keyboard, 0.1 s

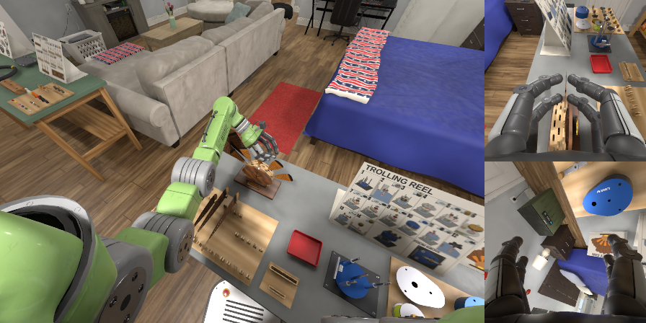R 772 527 -89, 64 77 -2, -50 44 75, 126, tips 18 -74 147, 18 74 147, -18 74 147, -18 -74 147. L 117 568 475, 71 59 -38, -47 1 -88, 6, tips 18 11 145, 18 -12 146, -18 -12 146, -18 11 145. Base. Head 12 52. Camera 804, 0 79 61, 100 0 0

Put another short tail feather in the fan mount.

L> a2 r10 s4 q1 j1 z2 thumb 0 1 0 ring 0 1 0
